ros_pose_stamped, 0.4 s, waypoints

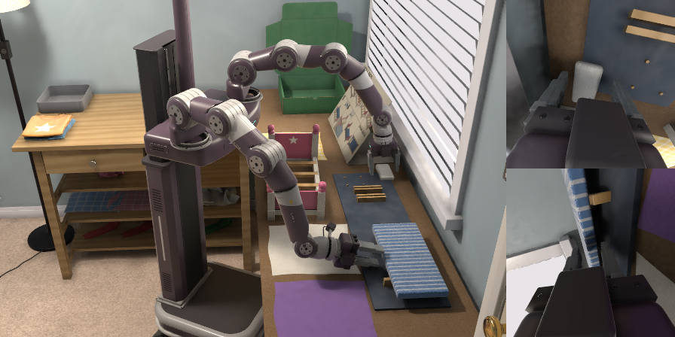R 672 -190 814, 85 46 -25, -22 -11 -97, 39. L 562 334 802, 11 5 -99, -88 -45 -12, 83. Base. Camera 927 -1517 1876, -38 78 -50, 90 43 -2
right_pose: {position: {x: 0.6722, y: -0.1903, z: 0.8137}, orientation: {x: -0.678, y: 0.406, z: -0.312, w: 0.527}}
right_gripper: {position: 0.0386}
left_pose: {position: {x: 0.5623, y: 0.3339, z: 0.8016}, orientation: {x: -0.852, y: 0.520, z: -0.033, w: 0.050}}
left_gripper: {position: 0.0825}
base: {forward: 0.0000, left: 0.0000, turn_left: 0.000}

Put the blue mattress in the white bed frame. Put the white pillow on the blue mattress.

right_pose: {position: {x: 0.6953, y: -0.1780, z: 0.8094}, orientation: {x: -0.678, y: 0.407, z: -0.313, w: 0.527}}
left_pose: {position: {x: 0.5648, y: 0.3350, z: 0.7892}, orientation: {x: -0.852, y: 0.521, z: -0.032, w: 0.048}}
